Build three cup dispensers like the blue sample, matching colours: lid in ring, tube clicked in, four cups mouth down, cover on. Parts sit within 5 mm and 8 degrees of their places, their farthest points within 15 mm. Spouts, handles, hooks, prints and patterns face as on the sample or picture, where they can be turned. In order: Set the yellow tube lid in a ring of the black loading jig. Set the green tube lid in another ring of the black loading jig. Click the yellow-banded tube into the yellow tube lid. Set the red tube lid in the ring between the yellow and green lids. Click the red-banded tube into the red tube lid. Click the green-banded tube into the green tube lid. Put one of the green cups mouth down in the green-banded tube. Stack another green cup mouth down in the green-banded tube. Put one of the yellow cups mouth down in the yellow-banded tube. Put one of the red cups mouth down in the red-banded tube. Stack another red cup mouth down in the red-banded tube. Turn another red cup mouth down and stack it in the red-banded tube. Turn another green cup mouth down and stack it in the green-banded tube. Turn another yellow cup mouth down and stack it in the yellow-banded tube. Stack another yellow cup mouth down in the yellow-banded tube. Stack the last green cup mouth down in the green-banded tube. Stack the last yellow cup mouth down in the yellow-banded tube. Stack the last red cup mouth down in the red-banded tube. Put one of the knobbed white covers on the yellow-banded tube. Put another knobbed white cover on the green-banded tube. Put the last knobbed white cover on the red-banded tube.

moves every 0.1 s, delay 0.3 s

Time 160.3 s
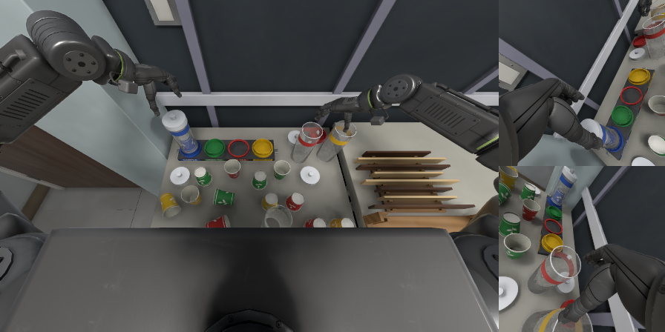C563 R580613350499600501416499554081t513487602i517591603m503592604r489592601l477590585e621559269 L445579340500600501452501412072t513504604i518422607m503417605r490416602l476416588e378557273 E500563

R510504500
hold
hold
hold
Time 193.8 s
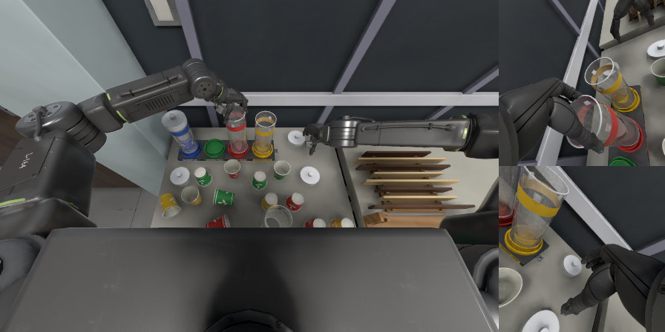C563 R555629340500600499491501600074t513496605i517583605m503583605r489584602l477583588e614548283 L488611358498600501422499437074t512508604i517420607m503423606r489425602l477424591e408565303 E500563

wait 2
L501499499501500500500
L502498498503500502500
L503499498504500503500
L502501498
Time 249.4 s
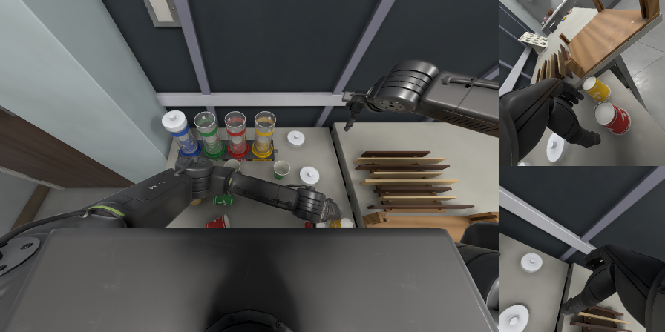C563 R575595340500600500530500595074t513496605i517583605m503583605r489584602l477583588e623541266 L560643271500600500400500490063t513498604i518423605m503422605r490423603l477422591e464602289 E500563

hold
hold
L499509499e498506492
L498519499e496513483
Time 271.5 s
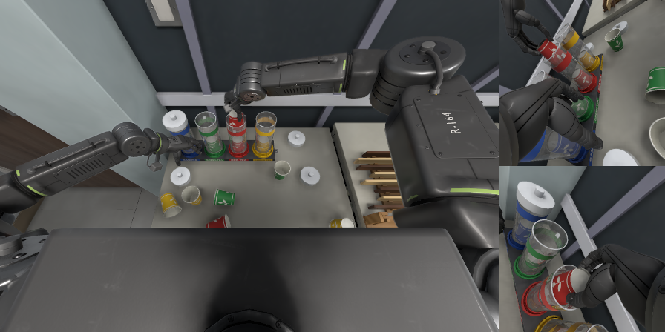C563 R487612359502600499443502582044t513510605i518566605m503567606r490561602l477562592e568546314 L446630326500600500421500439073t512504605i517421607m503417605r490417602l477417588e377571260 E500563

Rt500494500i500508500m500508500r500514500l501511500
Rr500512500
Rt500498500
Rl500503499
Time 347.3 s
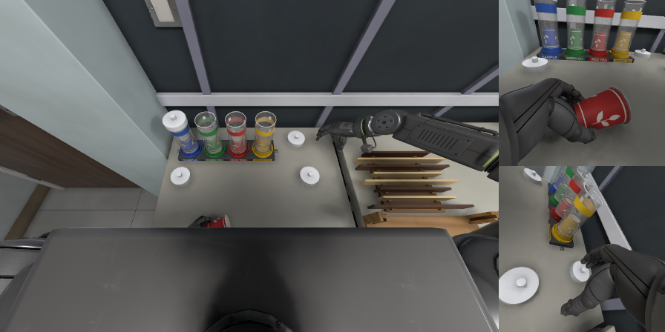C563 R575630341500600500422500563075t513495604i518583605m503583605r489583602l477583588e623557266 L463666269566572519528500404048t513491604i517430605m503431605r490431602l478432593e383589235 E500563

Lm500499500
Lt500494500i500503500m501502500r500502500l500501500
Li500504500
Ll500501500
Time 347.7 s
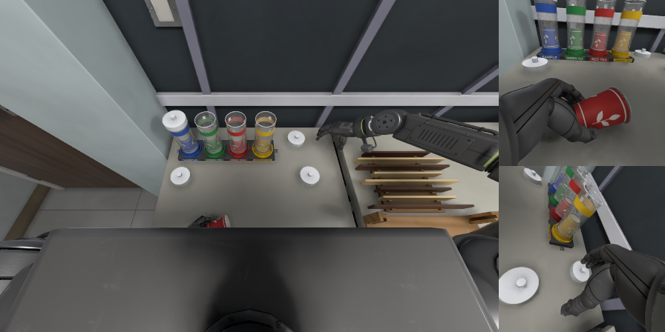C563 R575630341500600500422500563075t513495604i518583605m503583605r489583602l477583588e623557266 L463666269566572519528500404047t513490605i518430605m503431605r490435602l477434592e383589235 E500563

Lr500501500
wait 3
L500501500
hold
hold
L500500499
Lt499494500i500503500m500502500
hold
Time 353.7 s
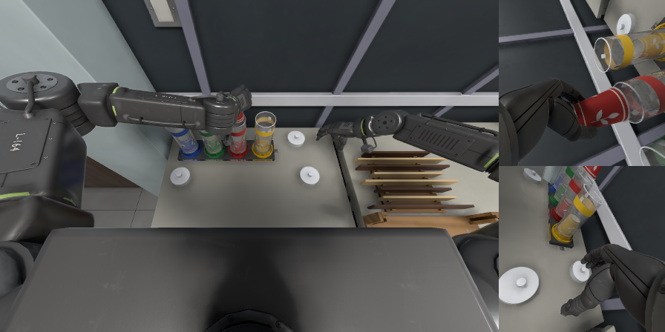C563 R575631340500600500422500563075t513495604i518583605m503583605r489583602l477583588e623556265 L488597358461559571412500452044t513488604i518432606m504432605r490436602l477436592e411553307 E500563

L498532499t499497500
L498532499t500499500i500501500m500501500
L499529498t500501500i500499500m500499500r500499500l500499500
L499519498t500501500i500498500m500498500r500498500l500498500
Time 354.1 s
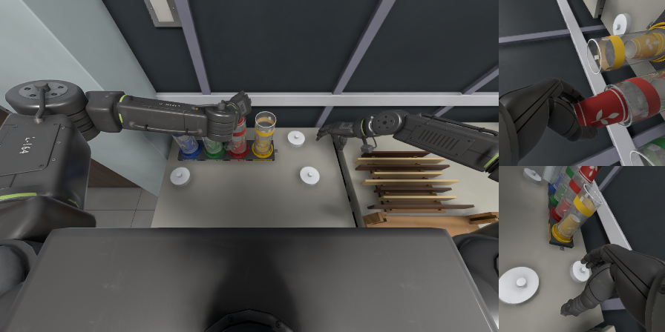C563 R575631340500600500422500563075t513495604i518583605m503583605r489583602l477583588e623556265 L487607358461558571412500452044t513488604i518432606m504432605r490436602l477436592e412559307 E500563

Lt500502500i500497500m500497500r500497500l500497500
L499502499t500503500i500497500m500497500r500497500l500497500
Lt500506500i500495500m500495500r500493500l500493500
Lt500506500m500495500r500491500l500490500
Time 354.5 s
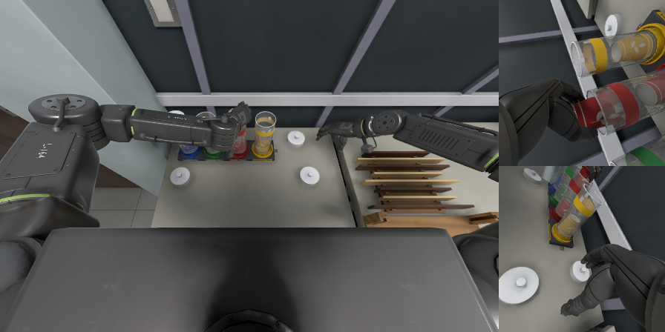C563 R575631340500600500422500563075t513495604i518583605m503583605r489583602l477583588e623556265 L487613358461558571412500452048t513490604i518429606m504430605r490434602l477434592e413564306 E500563

hold
hold
R493500508t500504500i500496500m500497500r500497500l500498501 L496489497498500498500l500499500e495490500
R487504518t500510500i500491500m500491500r500491500l500493503e490503522 L492481494494499496500t500503500i500497500m500497500r500497500l500497499
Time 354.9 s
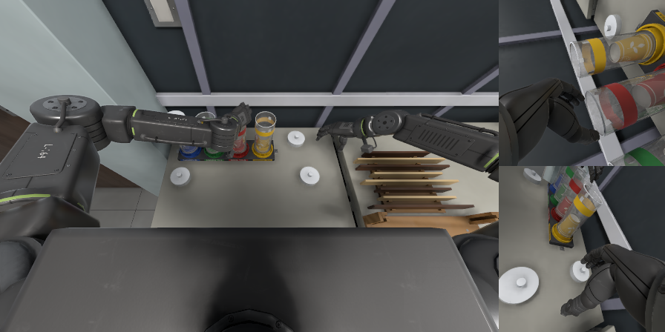C563 R575631340500600500422500563075t513495604i518583605m503583605r489583602l477583588e623556265 L487613358461559571412500452058t513496604i518425606m504425605r489425602l477424591e413564306 E500563

R480514531t500513500i500487500m500487500r500488500l500489503 L483479489489498492500t500508500i500492500m500492500r500492500l500493497
R475526539t500513500i500487500m500488500r500488500l500489502 L475483486485497490500r500492500
R473533546t500512500i500488500m500488500r500488500l500489501 L468486485482497488500
R473535549t500504500i500498500m500499500r500493500l500495500 L465486485481497488500
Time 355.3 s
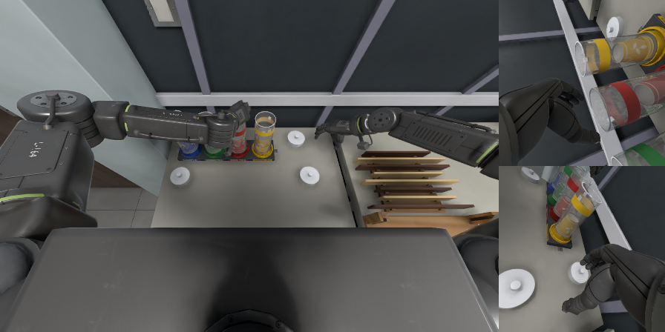C563 R572632346500600500422500563058t513504604i518574605m503575605r489575602l477577591e620558272 L485609356463564567413501451065t513499605i518422606m504422605r489422602l477421590e409559305 E500563

R476535551t500505500i500498500m500499500r500495500l500495500 L463486485481496488500
R479535549501500500500t500502500i500498500m500497500 L461485486481496488500
R483534540t500501500i500498500m500498500r500498500 L460484487482496487500
R488530528t500504500i500496500m500497500 L460484488481496487500
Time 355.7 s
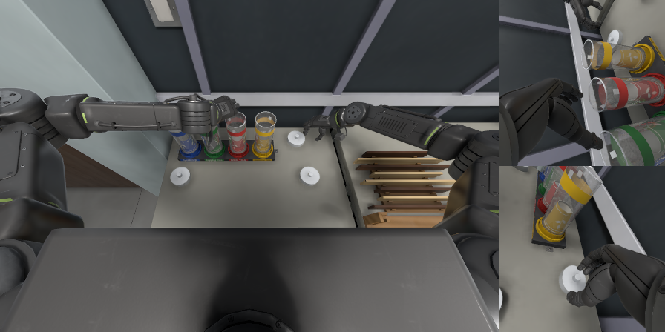C563 R563646365500600499422500562040t513514604i518566605m503567605r489564602l477566592e607568288 L473604350472584547415501447075t513504604i518417606m504417605r489417602l477417588e396553297 E500563

R493520515t500499500i500499500m500501500 L460485488481496487500e473483467
Rt500504500i500498500m500499500 L461485489481496488500
Rt499500500i499500500m500498500 L461485489482496488500
Rt500504500i500498500m500499500 L463486490482497488500
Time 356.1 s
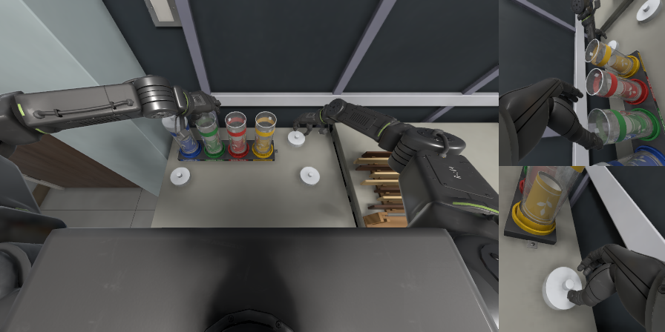C563 R559655374499600499422500562035t513516604i518562605m503564605r489563602l477565592e591578296 L461600346482594529418502443075t513504604i518417606m504417605r489417602l477416588e385548284 E500563

Rt500499500i500501500m500499500 L469490492484497489500
Rm500499500 L476494494487498491500
Ri500501500 L486498496
L494500497496499498500
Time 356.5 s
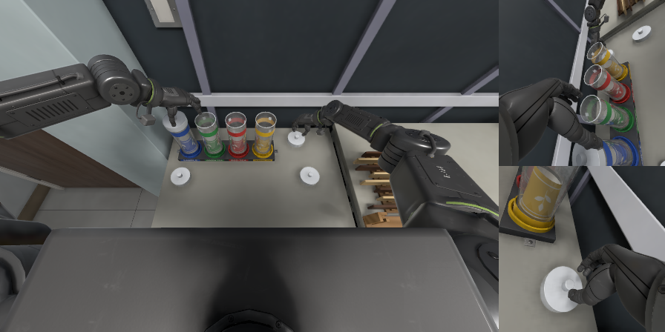C563 R559656375500600500422500562032t512518604i517561605m503563605r489563602l477565592e590579297 L448596342495600507420501440075t513504604i518417606m504417605r489417602l477416588e378546274 E500563

hold
hold
L501499499
hold
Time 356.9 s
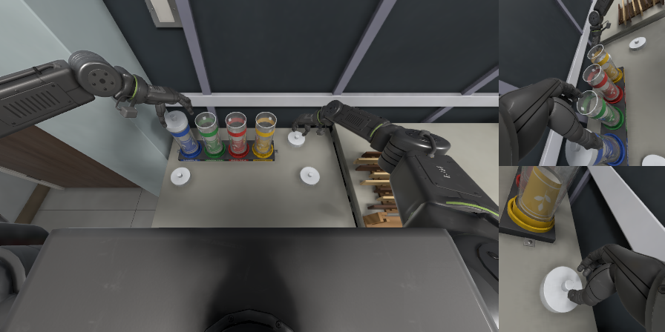C563 R559656375500600500422500562034t512516604i518563605m503562605r489563602l477565592e590579297 L445596341500600500421500439075t513504604i518417606m504417605r489417602l477416588e377546272 E500563

hold
hold
R500499498 L501500499
hold
hold
L501499499
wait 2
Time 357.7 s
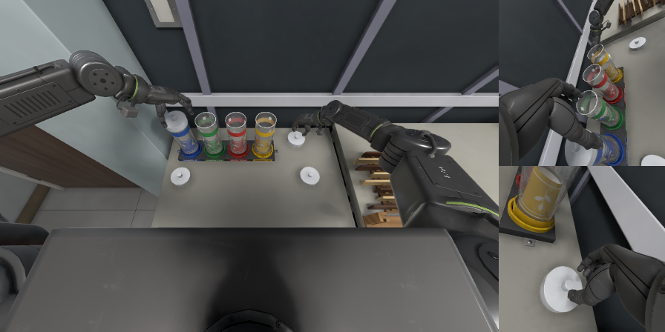C563 R559656375500600500422500563034t512516604i518563605m503562605r489563602l477565592e590579297 L445596341500600500421500439075t513504604i518417606m504417605r489417602l477416588e377546272 E500563

R500507499
R500516498
R499522498
R499522499t500503500i500497500m500498500r500497500l500497500
R499515499t500505500i500495500m500495500r500495500l500495500
R500508498i500495500r500495500l500495500
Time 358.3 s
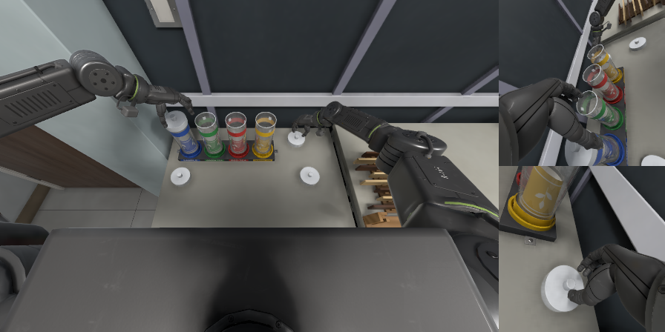C563 R559660375500600500422500562034t512516604i518563605m503562605r489563602l477565592e586582297 L445596341500600500421500439075t513504604i518417606m504417605r489417602l477416588e377546272 E500563

Rt500504500i500495500m500495500r500495500l500495500
Rt500504500i500495500m500495500r500495500l500495500
Rt500504500i500495500m500495500r500495500l500495500
Rt500504500i500495500m500495500r500495500l500495500
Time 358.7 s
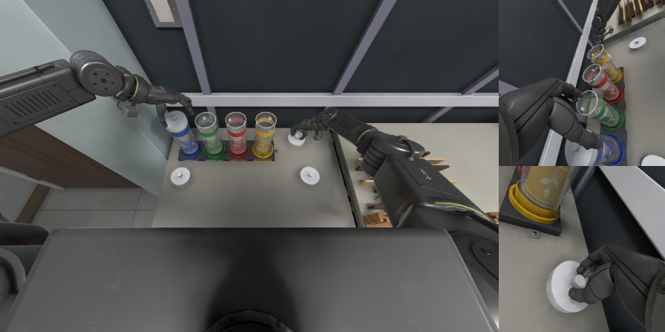C563 R559665375500600500422500562024t513521604i517557605m503557605r489557602l477559592e582585298 L445596341500600500421500439075t513504604i518417606m504417605r489417602l477416588e377546272 E500563

Rt500504500i500495500m500495500r500495500l500495500
Rt500501500i500495500m500495500r500495500l500495500
Rt500504499i500498499m500500499r500495500l500495500
Rt501512497i500496498m500499499
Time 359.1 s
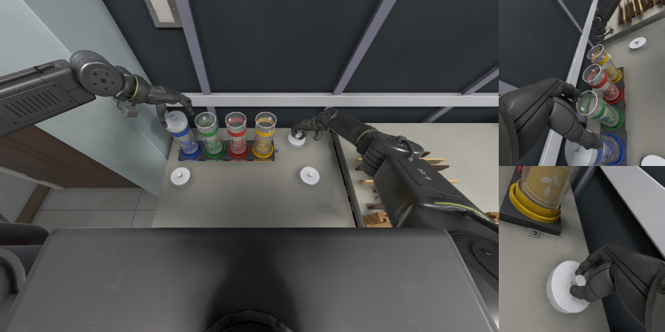C563 R559665375500600500422500563016t513524605i518552606m503552605r489551602l476553592e582585298 L445596341500600500421500439075t513504604i518417606m504417605r489417602l477416588e377546272 E500563

Rt502519493i500493497m500498498
Rt502518494i499492497m500496498
Ri499490497m500494498r500499500
R500497499t501511497i499491497
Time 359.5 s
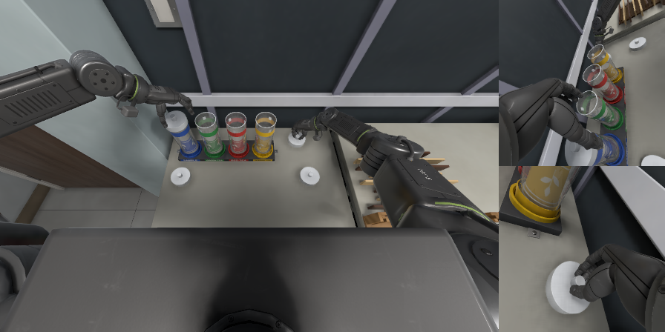C563 R559665375500600500422500563013t513526604i518551605m503552605r489547602l476548592e582585298 L445596341500600500421500439075t513504604i518417606m504417605r489417602l477416588e377546272 E500563

R500485499t500510497m501494498e512489502
R500470499i500492497m501495498
R500454498i500492498
R499443497t501513496
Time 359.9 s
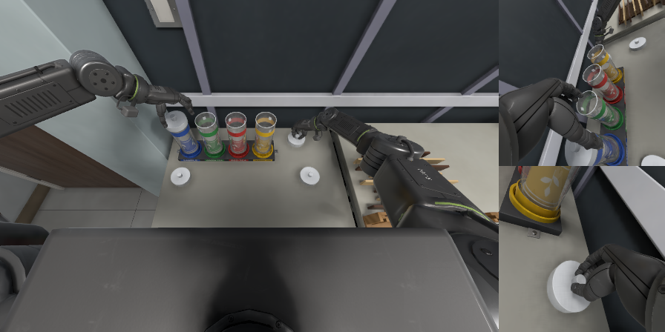C563 R559665375500600500422500562012t513527604i517551605m503552605r489546602l476548592e584584298 L445596341500600500421500439075t513504604i518417606m504417605r489417602l477416588e377546272 E500563

R497437496t501515495i499491497m500494498
R496436495t501517494i499490496e526460496
R493436494
R490437493
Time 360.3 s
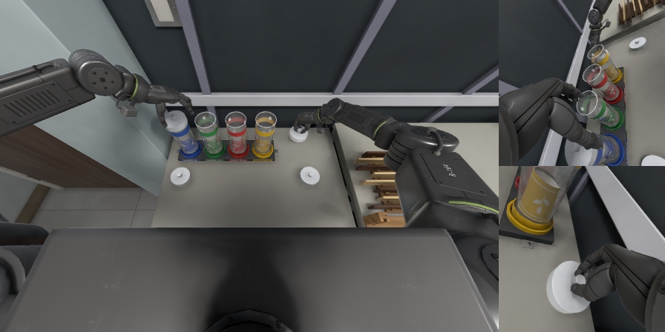C563 R558646375500600500422500563012t513526604i518551606m503552605r489546602l476548592e596571296 L445595341500600500421500439075t513504604i518417606m504417605r489417602l477416588e377546272 E500563

R484439490
R478442486
R470446482e506469499
R464451479
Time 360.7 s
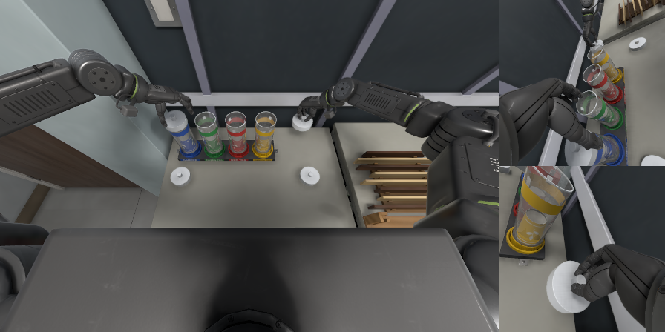C563 R556627373500600500422500563012t513527604i518551605m503552605r489546602l476548592e603558294 L445595341500600500421500439075t513504604i518417606m504417605r489417602l477416588e377546272 E500563

R458455479
R455459480
R450467482499501500500
R445477483t502516495m501493497e479483517
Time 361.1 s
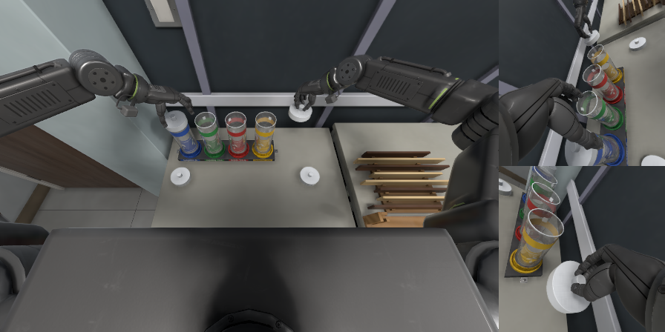C563 R545609367500600500422500563012t513527604i518551605m503552606r489546602l476548592e605548294 L445596341500600500421500439075t513504604i518417606m504417605r489417602l477416588e377546272 E500563

R444491484e474488520
R448504485e474496519
R464518489e479504515
R481525494t500511497i499493498m501495498
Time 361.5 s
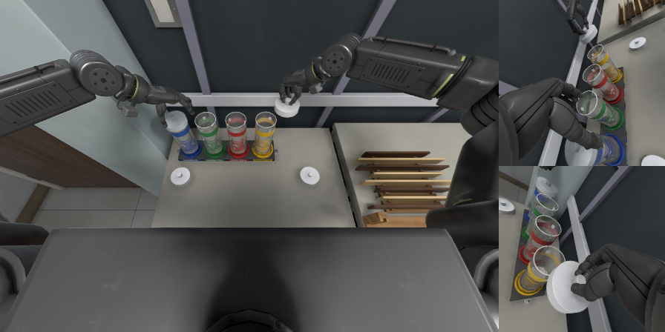C563 R527598361501600500423501563012t513527604i518551605m503552605r489546602l476548592e599542299 L445596341500600500421500439075t513504604i518417606m504417605r489417602l477416588e377546272 E500563

R494521497
hold
hold
hold
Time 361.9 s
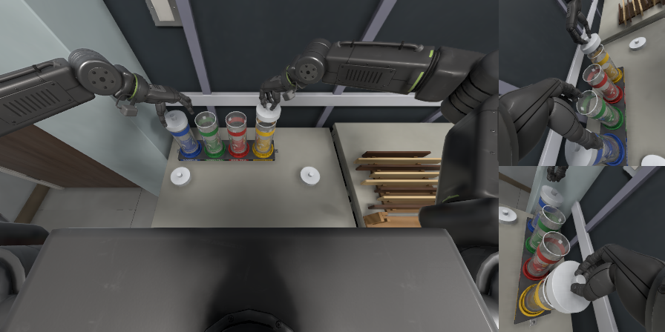C563 R515604358501600499423501563013t513526604i518551605m503552605r489546602l476548592e594543303 L445595341500600500421500439075t513504604i518417606m504417605r489417602l477416588e378546272 E500563

hold
R501501499501500501500t502513496
R501503499
R500505499502500501500i500492497
R500506499t501514495m500494497
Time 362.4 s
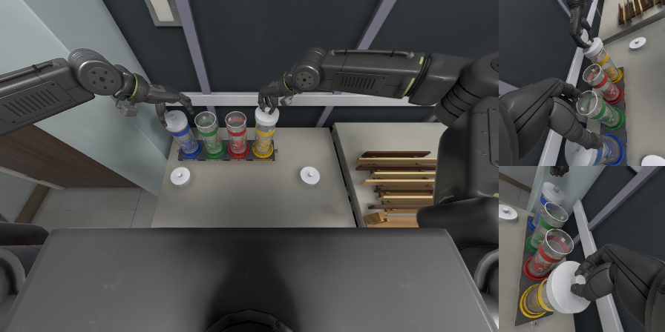C563 R515605358500600499423500563013t512526605i518551605m504552605r489546602l476548592e594544303 L445595341500600500421500439075t513504604i518417606m504417605r489417602l477416588e377546272 E500563

R500506498
R501506498
R501506499
R501506499
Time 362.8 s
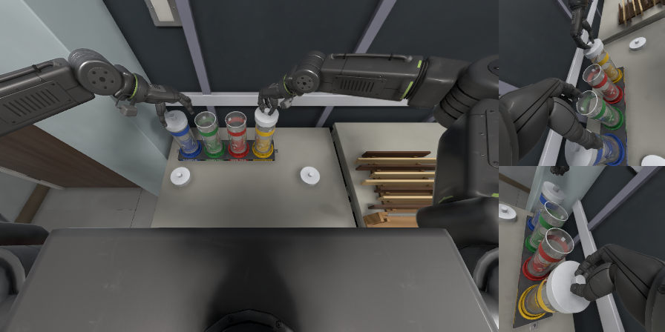C563 R515607358499600501423499563012t513526604i518551605m504552605r489546602l476548592e594545303 L445595341500600500421500439075t513504604i518417606m504417605r489417602l477416588e377546272 E500563

R500506499
R500506499
R500506499
R501505499
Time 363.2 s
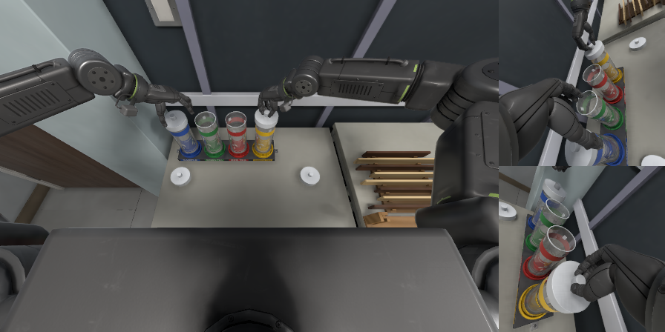C563 R515610358499600501423499563012t513526604i518551605m503552605r489546602l476548592e594547303 L445595341500600500421500439075t513504604i518417606m504417605r489417602l477416588e377546272 E500563

R501505498
R501505498
R501506498
R500506499
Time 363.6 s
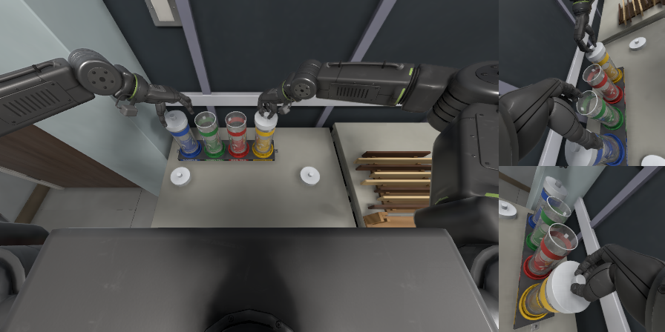C563 R515612359499600501423499563012t513526604i518551605m503552605r489546602l476548592e593548303 L445595341500600500421500439075t513504604i518417606m504417605r489417602l477416588e377546272 E500563

R500506499
R501499499t501514496
R501499499t501516495i499491497m500494498
hold
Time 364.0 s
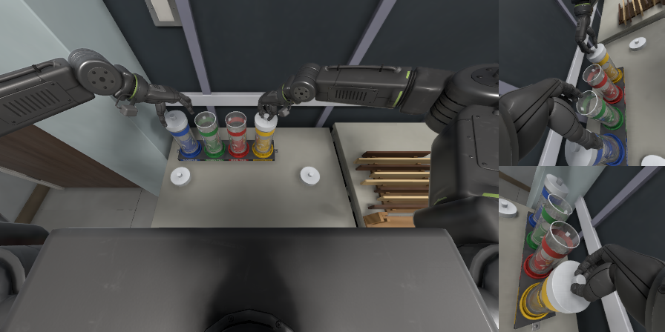C563 R515613359499600502423498563012t513526604i518550605m503551605r489546602l476548592e593549303 L445595341500600500421500439075t513504604i518417606m504417605r489417602l477416588e377546272 E500563

hold
Rm501493497
hold
Lt500499500m500501500
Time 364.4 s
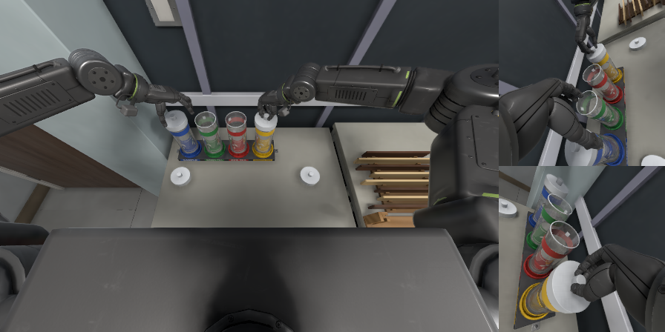C563 R515613359499600501423499563012t513526604i518551605m503552605r489546602l476548592e593549303 L445595341500600500421500439075t513504604i518417606m504417605r489417602l477416588e377546272 E500563

Rt501507498i499496499m500497499 L500501497500502500500t500494500i500505500m500507500r500506500l500505502
R500499498t500499500i500501500m499500500 L500505493501505499500t500488500i500511500m500512500r500511500l500510504
Rm500501500r500501500l500501500 L496517486501507498500t500488500i500511500m500512500r500512500l500509503
R501498498t500499500i500502500m500502500r500502500l500502500 L489531479501509497500t500489500i500510500m500512500r500512500l500509502
R501498499t500498500i500502500m500503500r500503500l500503500 L481544476501511497500t500489500i500511500m500510500r500511500l500511500
R500497499t500497500i500503500m500504500r500504500l500504500 L474552477500513499500t500496500i500506500m500505500r500505500l500504500
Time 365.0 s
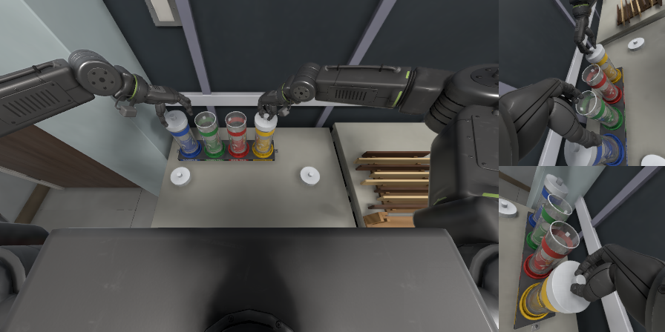C563 R515613358499600501423499563014t513525604i518552605m503552605r489546602l476548592e593549303 L445596340501600501419501441059t513497605i518425606m504426605r489424602l477423591e377547271 E500563

R500490499t500493500i500507500m500507500r500511500l500511500 L472557480500514501500t500497500i500505500m500504500r500504500l500503500
R501480499t500498500i500504500m500503500l500507500 L472559481500514502500t500501500m499500500l500502500
R511473494500501500500t500496500i500505500m500504500r500510500l500509500 L473560482500514502500t500496499i500504499m500501500
R525471487t500493500i500508500m500507500r500511500l501511500 L473561481500514502500t500498500i500501500l500501500
